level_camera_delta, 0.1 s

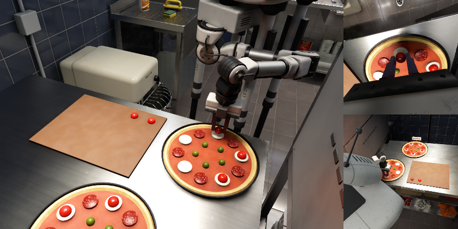R 189 561 630, 0 100 0, 94 0 -35, 28. Base. Camera 614, 3 63 78, 100 -4 0

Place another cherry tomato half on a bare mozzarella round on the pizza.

R500513500500500500498 B500500500
